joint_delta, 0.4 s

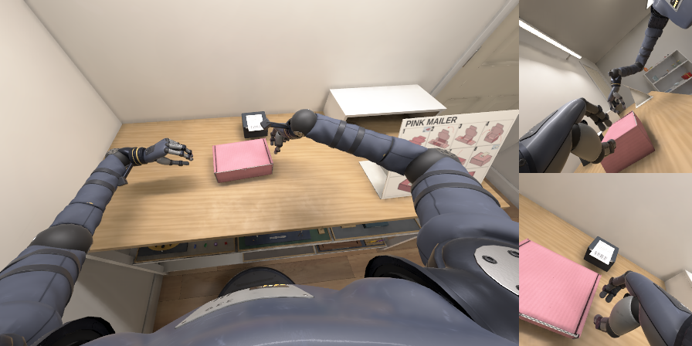R joints 60 45 -70 104 41 -68 66, 587 -159 913, 0 17 -99, 100 -6 -1, 30, tips 15 24 125, 24 69 125, 6 69 125, -10 41 66, -22 39 60. L joints 44 32 -37 48 -44 88 81, 574 178 918, 1 -79 -62, -1 62 -79, 22, tips 15 -28 124, 23 -65 125, 6 -65 125, -10 -41 66, -21 -39 59. Torso joints 711. Base. Head -10 55. Camera 122 -13 1412, 57 -10 -81, -18 -98 0

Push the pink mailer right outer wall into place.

R448469491407450599504491t500508498i500495499m500495499r500500499l501500499 L500500500500500501500501t500500500i500500500m500500500r500500500l501500501 B500500500
